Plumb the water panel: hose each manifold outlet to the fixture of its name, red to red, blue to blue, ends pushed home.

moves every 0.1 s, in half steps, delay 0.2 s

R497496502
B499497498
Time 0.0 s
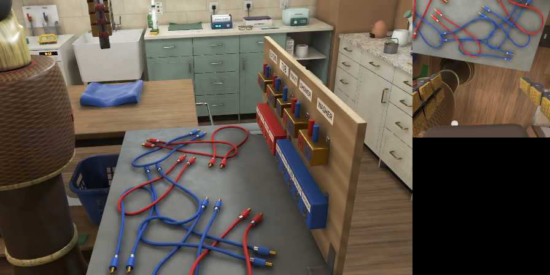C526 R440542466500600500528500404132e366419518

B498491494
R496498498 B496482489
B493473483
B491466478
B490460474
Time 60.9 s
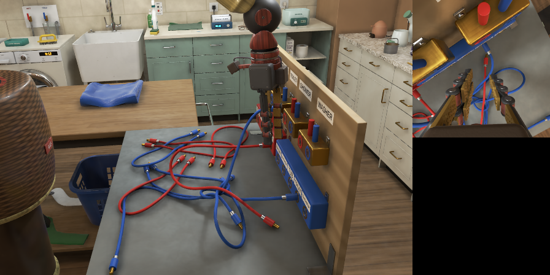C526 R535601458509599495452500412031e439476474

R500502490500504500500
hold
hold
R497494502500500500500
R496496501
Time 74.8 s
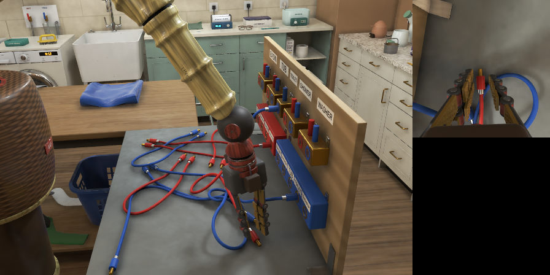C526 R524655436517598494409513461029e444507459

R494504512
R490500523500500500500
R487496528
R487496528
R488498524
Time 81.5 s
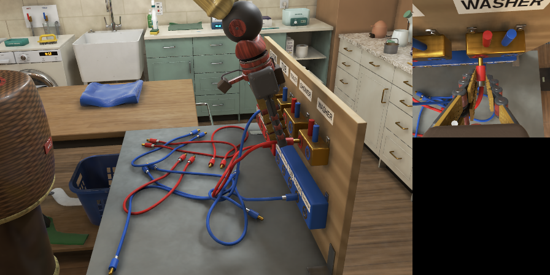C526 R539597450533595502506500400016e433469467

hold
hold
R507494502496500495500
R512494503491500495500
R518494506488500494500
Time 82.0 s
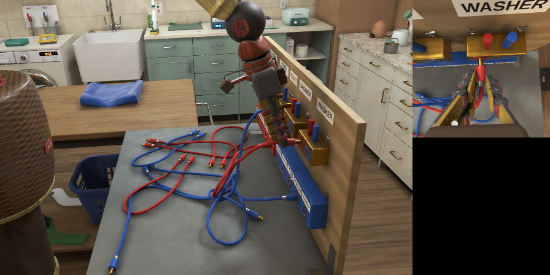C526 R540597450533595501506499400016e433470467

R526494507485500494500
R531494507479500493500
R528496506477500493500
R528492503492498493500
R527492502513498495500
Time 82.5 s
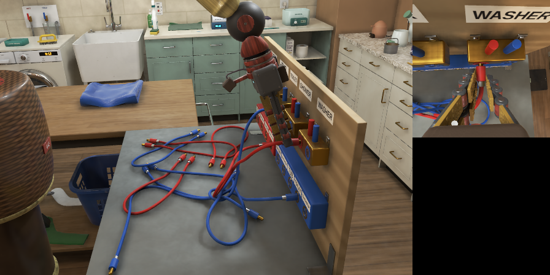C526 R542598451534593486505483402016e435472473

R525490496530498497500
R523490494538498496500
R522490496539500495500
R523490497533502494500
R521490501517504492500
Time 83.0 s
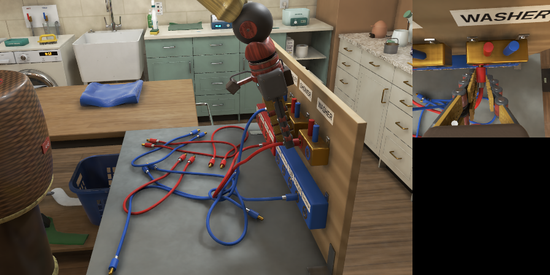C526 R543598450531595510507508401016e436476464

R521490504498504491500
R521490507480504490500
R519490508467502490500
R519490508463500488500
R516490508467498487500
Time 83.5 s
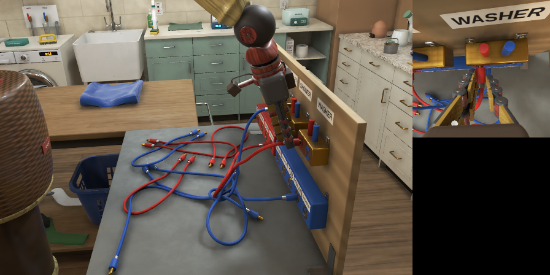C526 R543598450532595504505503400016e436475466

R512490506480498490500
R505490503491498495500
R498490501499498498500
R492490499500498500500
R490490500
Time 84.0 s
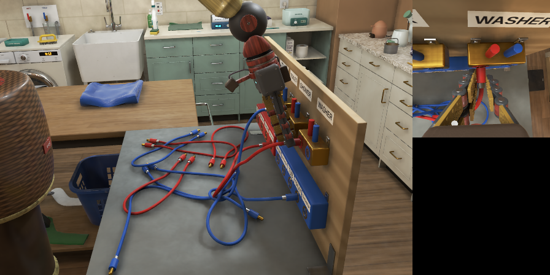C526 R544598451534593488505485401016e435472472

hold
hold
R497490502506500498500
R506490501515500496500
R513490500522500496500
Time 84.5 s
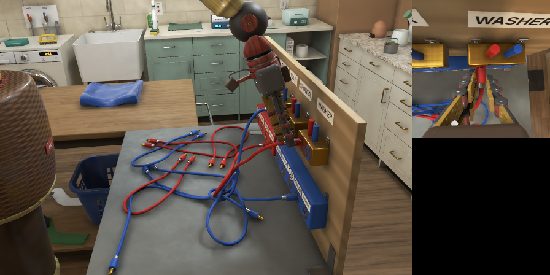C526 R544598451534594490506487401016e434470472

R519490498525500496500
R520490497530502497500
R523490497530502497500
R522490498519502495500
R521490501501504494500
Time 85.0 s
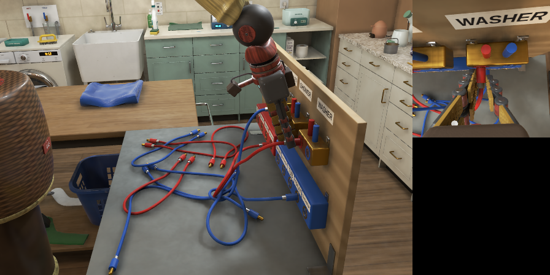C526 R544598450532594515507513401016e436477462

R521490504482504494500
R521492507468502492500
R519492508463502488500
R519492508466500489500
R515490506477498490500
